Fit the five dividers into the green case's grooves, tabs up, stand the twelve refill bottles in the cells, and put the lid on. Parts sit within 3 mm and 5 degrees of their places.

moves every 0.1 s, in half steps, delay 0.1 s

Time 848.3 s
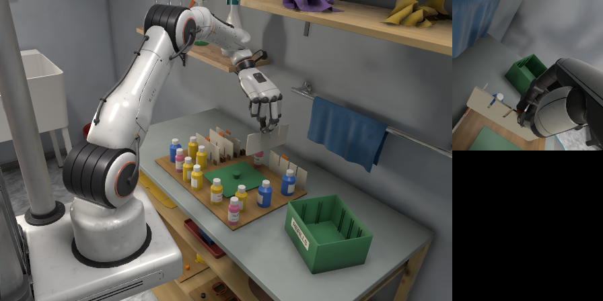C530 R539640530505600494554492416000t521557676i533578678m509577677r486560579l469559572e469551469

R529504435498540500500
R528504437498538500500
R526504437498540502500
R526502437500538502500
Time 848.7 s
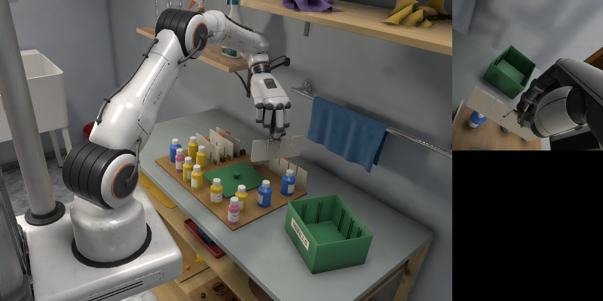C530 R546641516502600492524492403000t521557676i533578678m509577677r486560579l469559572e477553467

R526502437500538500500
R526502437498538500500
R526504437498538500500
R526504439500538500500
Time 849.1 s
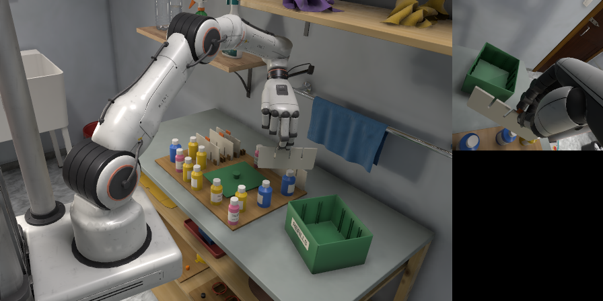C530 R551642504501600492499492400000t521557676i533578678m509577677r486560579l469559572e483554464

R526502437500538502500
R526502439500538502500
R526502439500538500500
R526502437500538500500
